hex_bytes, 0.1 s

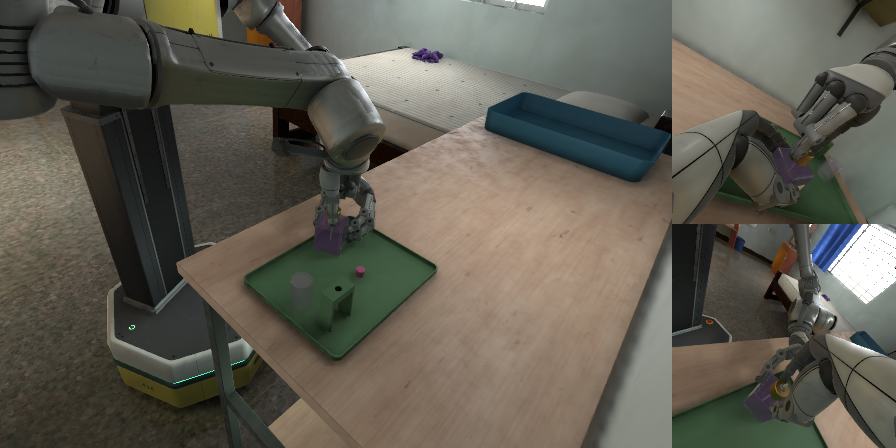R 27 386 564, 1 100 0, 11 0 99, 19, tips 15 26 134, 16 76 136, 7 47 80, -11 43 71. L 34 428 576, -42 37 -82, -89 0 46, 47, tips 13 -17 134, 25 -80 136, 6 -79 135, -11 -78 131. Camera 478, 5 59 80, 100 -8 0

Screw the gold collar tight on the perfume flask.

7FE8087FF7FC80657CD25800800800800800800800800800800800800800801801800800800B048008008008008008007FC7F2805800800800
